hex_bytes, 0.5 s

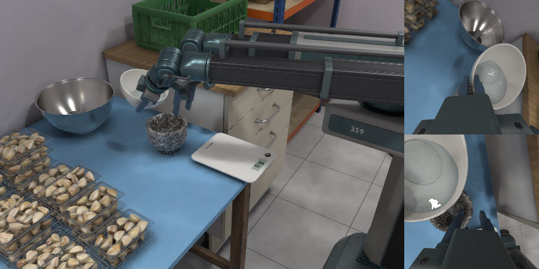R -70 623 1077, -18 96 20, 76 1 65, 38. L -188 573 1010, -44 75 49, 15 -47 87, 12. Camera 746, -1 56 83, 100 1 0

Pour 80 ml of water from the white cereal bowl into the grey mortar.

79B80B94A7FB80B80D8637677628E87D18167F7FFF
